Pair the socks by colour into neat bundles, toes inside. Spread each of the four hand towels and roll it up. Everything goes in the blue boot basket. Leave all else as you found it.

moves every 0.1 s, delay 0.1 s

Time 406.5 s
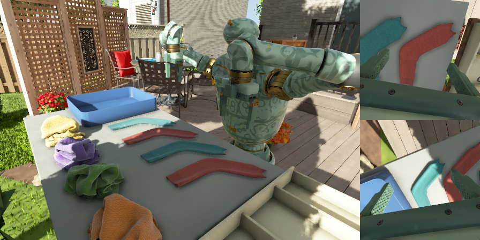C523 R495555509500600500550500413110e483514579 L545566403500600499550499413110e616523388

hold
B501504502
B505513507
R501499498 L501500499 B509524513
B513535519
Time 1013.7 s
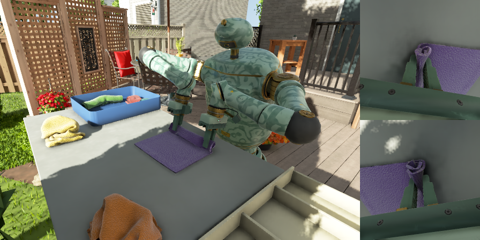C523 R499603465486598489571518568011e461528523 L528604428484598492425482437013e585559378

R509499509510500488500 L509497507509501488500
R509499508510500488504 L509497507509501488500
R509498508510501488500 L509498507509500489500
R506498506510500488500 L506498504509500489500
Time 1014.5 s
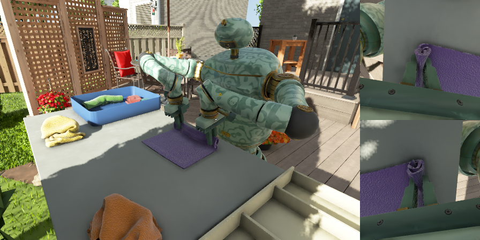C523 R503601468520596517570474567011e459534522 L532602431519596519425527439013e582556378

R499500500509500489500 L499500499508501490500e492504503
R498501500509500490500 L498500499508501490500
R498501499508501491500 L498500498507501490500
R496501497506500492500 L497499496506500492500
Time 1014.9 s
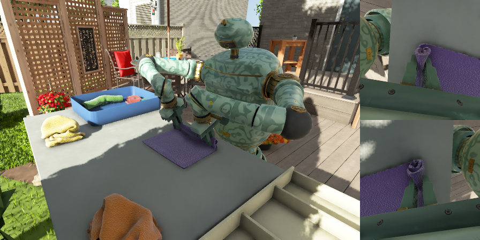C523 R503601467535589528564455562011e460538519 L532602430533589530430545444013e578557380

R494500496505500493500 L495499495505500494500
R495500496 L495500495503500496500
R496501497502500499500 L496500496501500498500
R496501497 L497500497501501499500
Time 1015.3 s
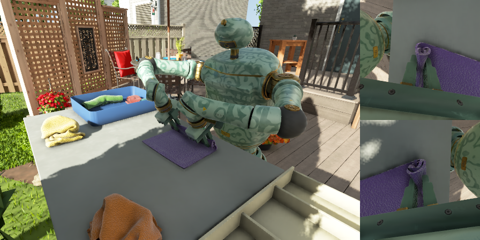C523 R500601465541585533561448560011e461539516 L529602428539586535433552446013e576556381

R496501497501500499510 L497500497501500499510
R496501498501500499506 L497500497501500499504
R497501498501500500515 L498500498500500499513
R498500498 L498500498500500499500
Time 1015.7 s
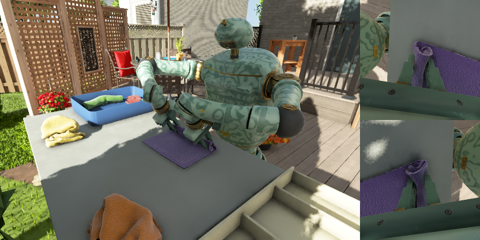C523 R498602464542584534560446559018e461540514 L528602427540585535434553447023e575556381

R497500498500500500519 L498501497500500500513
R495500497498500502500 L496500496498500503500
R494499495495500505508 L493498495495500506508
R493498494494500507500 L493497495494500507500
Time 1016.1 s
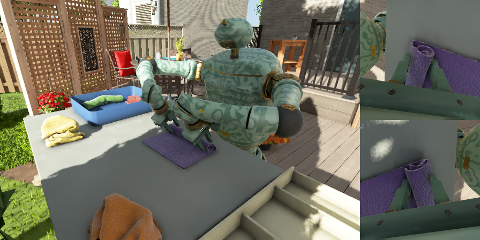C523 R496602462539587531562450561044e461539515 L526602425536587533432549445044e575556381

R493498494494500508503 L493498495494500507503
R493496494494500508500 L493497494494499508500
R493495495493500509500 L494496495493499508503
R493495495493500509500 L494495495493500508500
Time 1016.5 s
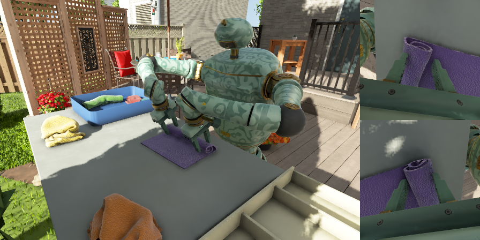C523 R493600460527593523568465565047e461535516 L523601423526594524428535441050e576555381

R494494495493500509505 L494494496493500509503
R496491496493500509500 L496491497493499509500
R497486498493500509503 L497487497493499509500
R498484498493500508500 L498484498493500509500
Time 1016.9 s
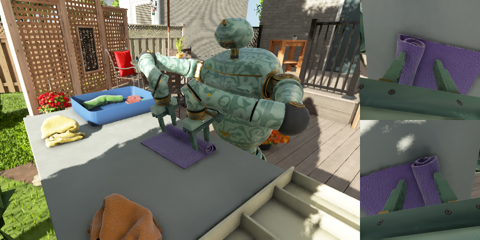C523 R491597458514598512571481567055e461531519 L520597421513598514424519437053e578553380

R498485499493500508500 L498485499493500508500
R502491502494500508500 L502491502494500508500e505498498
R507496505494500508497e501489507 L507496506494500508500e507502498
R510498507494500508500 L510499507494500507500
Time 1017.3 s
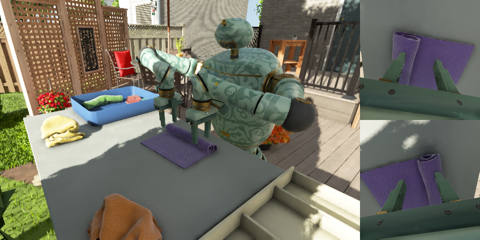C523 R492593458502600502573497569052e462526523 L521593422500600504423503436053e581551379

R510498508494500508500 L510499508494500507500
R509499507494500507500 L509499508494499507500
R508498506494500507500 L509499507494499507497
R509498507494499508500 L509499507494500508500
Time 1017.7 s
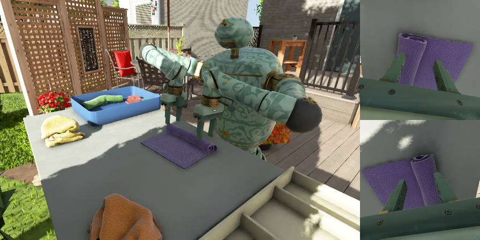C523 R495592461491599493572512568052e462523525 L525593425489599495424488436052e584551378

R509498507494500507497 L509498507494500507500
R506499505496500504500 L506499505496500504500
hold
L500500500
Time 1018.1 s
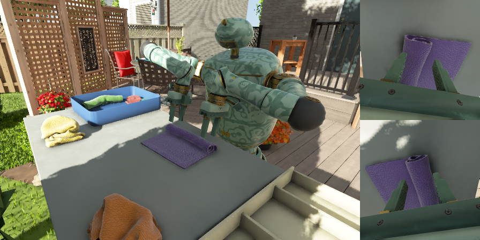C523 R498592464484598487571521567049e462521525 L527592427482598489425479437050e585550378

hold
hold
hold
L493502495505500495487
L486504490509500490475
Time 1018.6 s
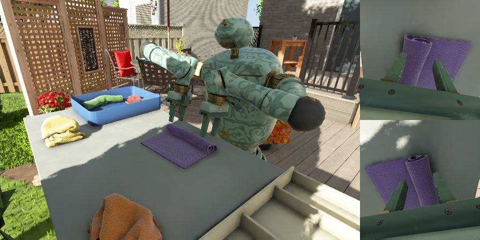C523 R498592463484598487571521567049e462521525 L527592426483598490425481437050e584550378

L484505489510501488500
L484504489510501488487
L484504488509500489500
L485504489509500489500
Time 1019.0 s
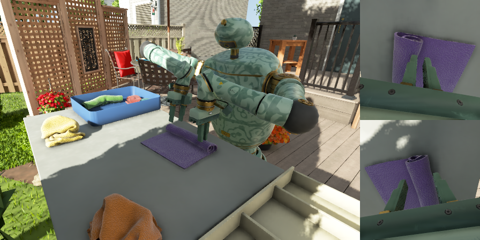C523 R498592463484598487571521567049e463521525 L520595421501600506423505436012e579552379

L492509494507501491500
L499514499505501494497e494513503
L502516502504500496500
L502516502503500496500
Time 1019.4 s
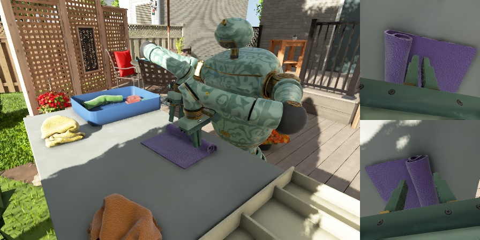C523 R498592463484598487571520567049e462521525 L517600419514598516424521438007e576556381

L501512501
L501507501
L501506500500500500500
L501506500500500500503
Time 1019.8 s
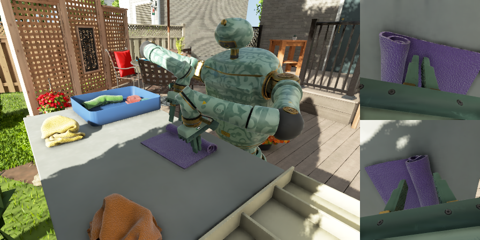C523 R498592463484598487571520567049e462521525 L517605419517597518425525439007e575559381

L501503501499500501500
L501500501498500503503
L502500501497500504500
L502500501498499503504
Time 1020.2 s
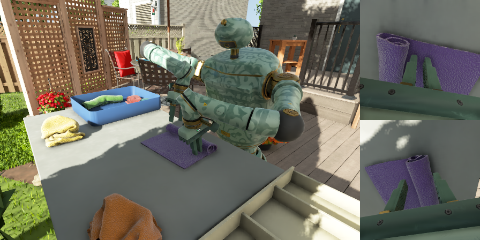C523 R498592463484598487571520567049e462521525 L517606420515598516424521439013e577560381

L502500502498499503500
L502500502498500503505
L502500502498500503500
L502500502498500503506
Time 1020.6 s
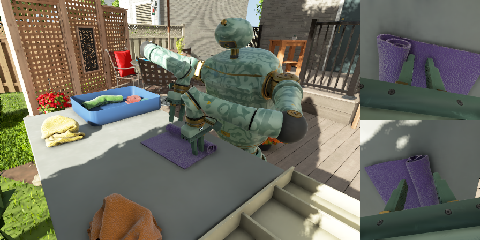C523 R498592463484598487571520567049e462521525 L518606420510599513424516437022e578561380

L503500503498500502500
L503500503498500501506
L503500502498500502500
L503499502498500502494
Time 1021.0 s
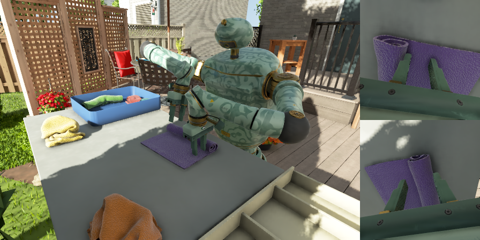C523 R498592463484598487571520567049e462521525 L519606421507599510423511437034e579561380

L501492500498500503500
L499485498497500504505
L501483500497500504500
L504483502496500504505
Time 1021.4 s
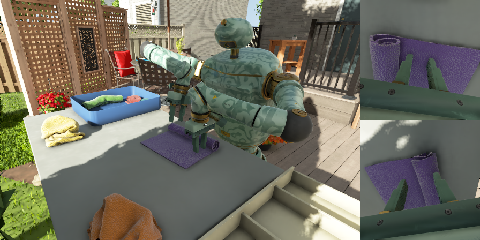C523 R498592463484598487571520567049e462521525 L519602421501600506423505436034e581557379

L505484503496499505500
L506485505496500505506
L511489509495500506500
L516493513494500507506
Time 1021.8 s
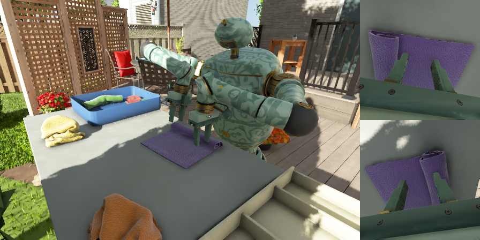C523 R498592463484598487571520567049e462521525 L521595422493600499423495436044e583553378

L519494515493499508500
L518495514494499508500e504495499
L511497508497500505500
L503499502
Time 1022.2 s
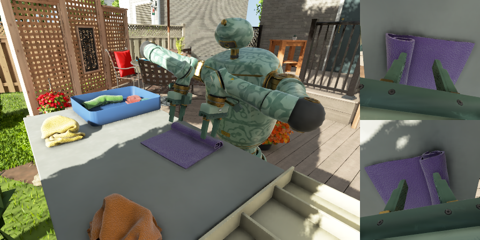C523 R498592464484598487571520567049e462521525 L529593428482598490425479437050e585550377

hold
hold
R504504504500499501500 L505504505498499498503
R508508507 L509508509497498497504
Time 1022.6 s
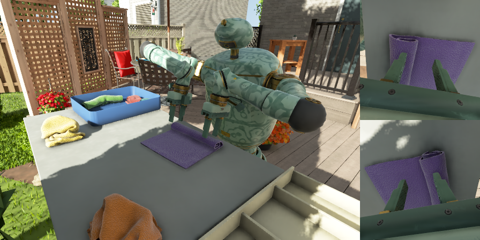C523 R498592464484598487571521567049e462522525 L529593428482598490425480437050e584550378

R509510509500499501500 L510509511497498497500
R509510509500498501500 L510509511497498497500
R508510509500498502500 L510510511496498497500
R508510508 L510510510497498497500
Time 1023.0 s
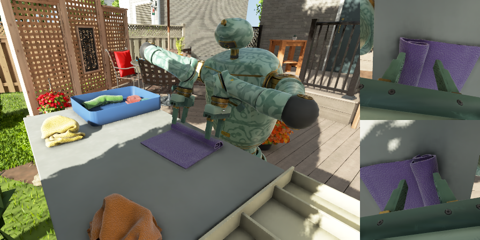C523 R502597467482598487569522569049e462523524 L534598433487598484427480435054e578548380

R505511505499499500500 L506510506
R502513502 L503512502500500500503
R501513501500500500500 L501513501
R501512500500500501494 L500512501500500500492
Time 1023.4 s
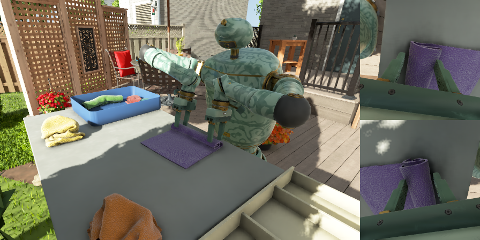C523 R503602469482597486568523570049e462527522 L536603435489598482427479435057e577550380

R499507499 L499507500499500500500
R498502499499500501494 L498502498498500501493
R498500500499500502500 L498500498498500502500
R498500499499500502493 L498500498499500502492
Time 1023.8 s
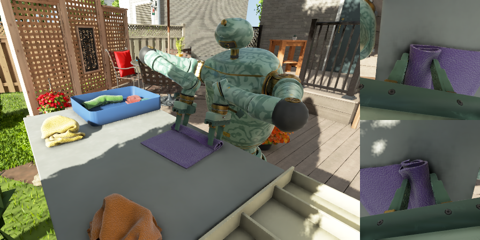C523 R503605468480597485567525570038e462527521 L535605435487597480427477435042e576551381

R498500499499500502500 L498500498499500502500
R498500499498500502495 L498501498499500502494
R498500499e498505500 L498500498e501505501
R498500499499500501494e498508500 L498500498499500501493
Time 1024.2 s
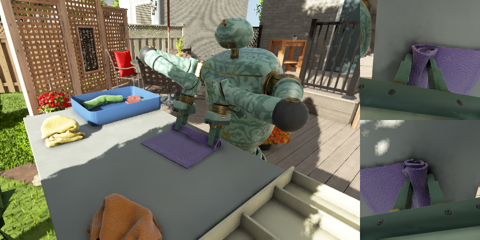C523 R502605468477596482566528569028e462528521 L534605434484596479428474436030e576552380

R498500499e499504500 L497500498
R498500499500500501494e500502499 L498500498499501501494
R498499499499500502500 L498499498
R499500499 L499500498499500501500
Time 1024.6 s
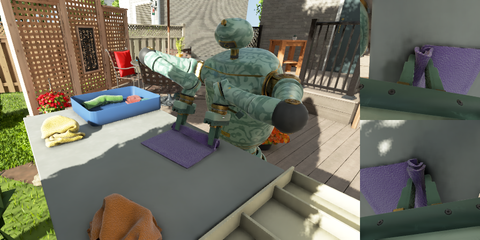C523 R501604467476595481566530569019e461529521 L533605433483596478428472437019e576553380

L499500498
hold
R499500500500501500493 L500500499500500500492
hold
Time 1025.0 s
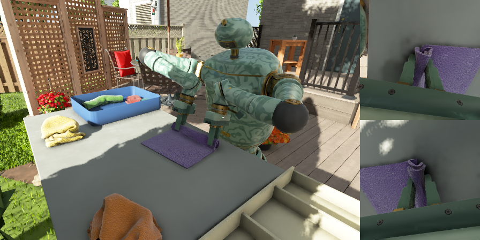C523 R501604467475595481566531569016e461528521 L533605433482596477428471437015e577553380

L500500500
R499501500500500500492 L500500500500499500492
L499500499
R500501501501500500496
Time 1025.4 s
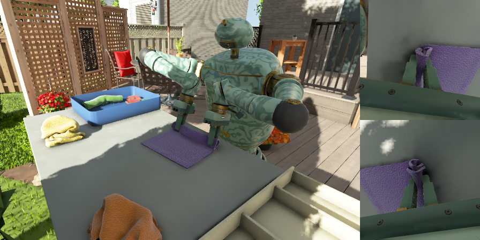C523 R501604467475595480566532568012e461528521 L533605433482596477428471436014e576553380

hold
hold
hold
hold
R501501501503501496500 L501499500504500497500
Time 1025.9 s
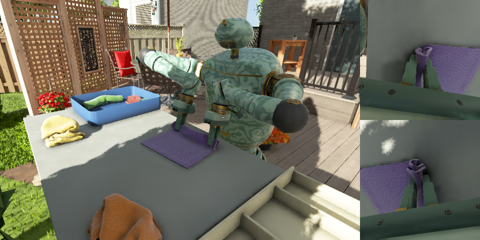C523 R501604467475595481566531568013e461528521 L532605433482596477428471436014e576553380

R502500502507501491500 L502498501508500495500
R503499503508501489500 L503498501510500495500
R503499504508501489500 L503497501510500494500
R504499503509501489500 L503497502510499492500
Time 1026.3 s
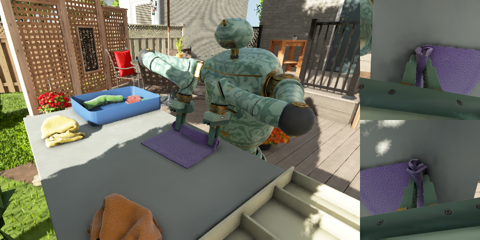C523 R502603468489599491570515570012e460531524 L533604433490599490426486434013e581554379

R503499503509501489500 L502498502509499490500
R503498503509500489490 L502498501509500489500
R503498503509500488500 L502498501509500489500
R502498502509500488496 L501498501509500489500
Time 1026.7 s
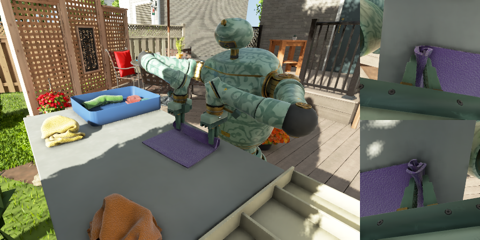C523 R503602468505600504571494570011e459534524 L534603434506600504426507433013e582554378

R500498501509500489500 L501499500509500489500
R500497500509500489496 L501499500509500489500
R501497500509500489500 L500499500508500489500e495504502
R500498500509500490504 L499499499508500490500
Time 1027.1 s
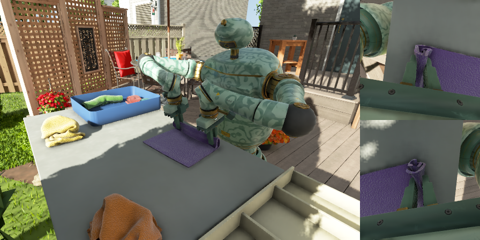C523 R503601468522596517568472568011e459537523 L534602433522596517429528435013e580555379

R498500499508500490500 L499500499508500490500
R498501499508500490500 L500500499508500490500
R498501499508500491500 L499500498507500491500
R496500497506500493500 L497499497506500493500
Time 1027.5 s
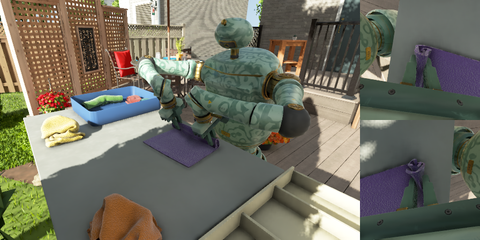C523 R502601468535589529562455564012e459540519 L533603433536589528435545439013e577556380

R495500495504500494500 L496498496504500494500
R495501496503500496500 L496498497502500496500
R495501497 L497499497501500498500
R496501497501500500500 L498499498501500499500
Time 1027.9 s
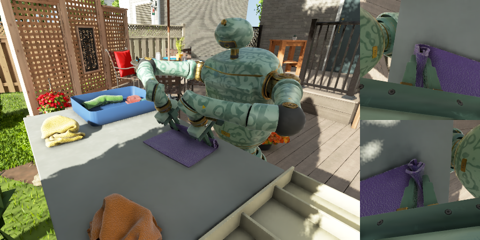C523 R500601466541585533559448561012e460541517 L531602431541585532438552442013e575555381

R496501497501500500510 L498499498501500499510
R497501498501500499505 L497500497501500499504
R497500498501500499507 L497501498500500499505
R498500498 L498501498
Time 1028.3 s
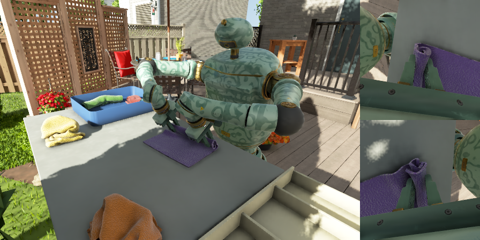C523 R498602464542584534559446561029e461541515 L530602430542584533438554442029e574555382

R497500498500500500507 L498500498500500500508
R496499497498500503500 L496499497498500503500
R494499495495500506508 L494498495496500506508
R493498495494500507500 L493498495495500507500
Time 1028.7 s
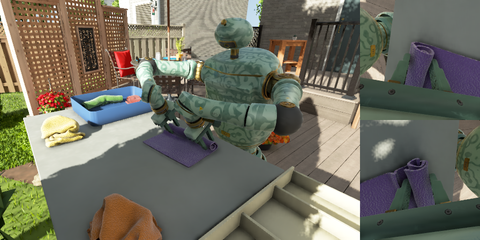C523 R496602463538587531561451562044e461540515 L528602428539587530436549441045e574555381

R493498495494500507503 L493498495494500507500
R493497494494500508500 L494497495493500508500
R494495495493500508503 L494496495493500509505
R495494496493500509500 L495495495493500509500
